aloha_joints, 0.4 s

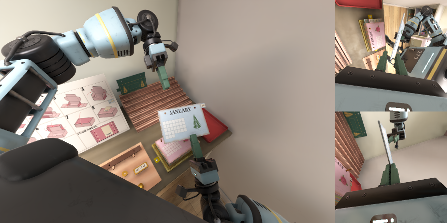R joints 70 31 -94 122 -84 -62 15, 410 21 179, 72 53 46, -39 -23 89, 3. L joints 130 37 -92 72 -38 99 -9, 518 165 284, -47 -53 -71, -58 -42 70, 22. Torso joints 374. Base. Head 22 47. Camera 200 30 516, 63 25 -73, 37 -93 0
[2.264, 0.642, -1.613, 1.257, -0.662, 1.722, -0.151, 0.20, 1.215, 0.536, -1.645, 2.136, -1.462, -1.079, 0.255, 0.02, 0.374, 0.000, 0.000, 0.000, 0.382, 0.820]

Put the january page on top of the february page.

[2.360, 0.747, -1.692, 1.265, -0.899, 1.696, -0.205, 0.20, 1.307, 0.650, -1.678, 2.185, -1.207, -0.844, 0.258, 0.00, 0.375, 0.000, 0.000, 0.000, 0.380, 0.820]
